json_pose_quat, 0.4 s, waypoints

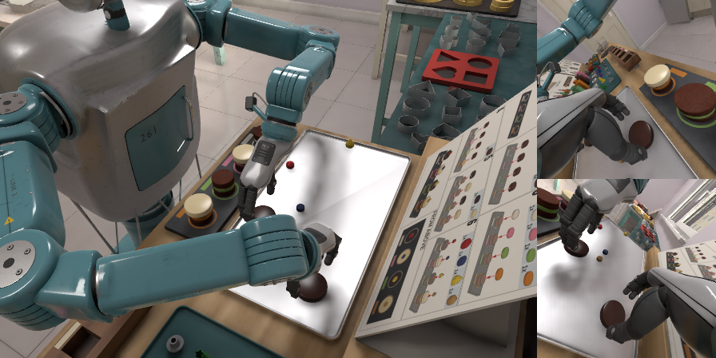R 608 -168 850, 0 0 -100, 17 99 0, 65, tips 15 7 125, 21 86 126, 4 87 126. L 461 -69 850, 0 0 -100, 0 100 0, 65, tips 16 -7 125, 22 -87 126, 4 -87 126. Base. Camera 740 -489 1403, -37 61 -70, 88 47 -6
{"right": {"position": [0.608, -0.168, 0.850], "rotation": [0.001, -0.087, -0.996, 0.000], "gripper": 0.065, "thumb": [0.015, 0.007, 0.125], "index": [0.021, 0.086, 0.126], "middle": [0.004, 0.087, 0.126]}, "left": {"position": [0.461, -0.069, 0.850], "rotation": [0.000, 0.002, 1.000, 0.000], "gripper": 0.065, "thumb": [0.016, -0.007, 0.125], "index": [0.022, -0.087, 0.126], "middle": [0.004, -0.087, 0.126]}, "base": [0.000, 0.000, 0.000]}

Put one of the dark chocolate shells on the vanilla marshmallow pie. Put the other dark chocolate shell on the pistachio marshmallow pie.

{"right": {"position": [0.611, -0.167, 0.818], "rotation": [-0.001, -0.089, -0.996, 0.002], "index": [0.021, 0.087, 0.126], "middle": [0.004, 0.086, 0.126]}, "left": {"position": [0.461, -0.069, 0.817], "rotation": [0.002, 0.002, 1.000, -0.001], "gripper": 0.066, "index": [0.021, -0.087, 0.126]}}
